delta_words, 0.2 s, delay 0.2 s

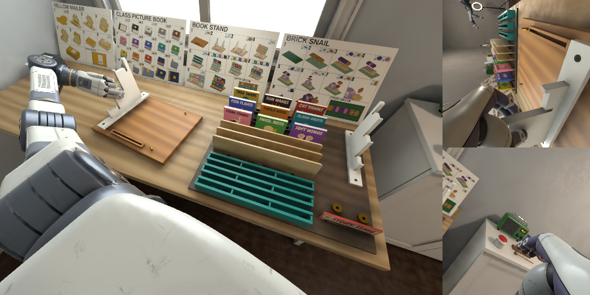R 594 373 47, 32 85 42, 50 -53 68, 96, tips 15 -12 123, 21 106 124, 4 106 125, -13 107 122, -28 104 102. L -416 445 622, 42 64 65, -85 2 53, 7, tips 16 -35 124, 24 -57 125, 7 -57 125, -10 -42 56, -22 -42 51. Base. Head 37 52. Camera 571, 0 79 61, 100 0 0

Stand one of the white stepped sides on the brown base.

R right 0 tipaway 0t500500500i500500500m500500500r500500500l500500500 L down 8 close 7t502480492i497511496m499508496r500500500l501501501 B500500500
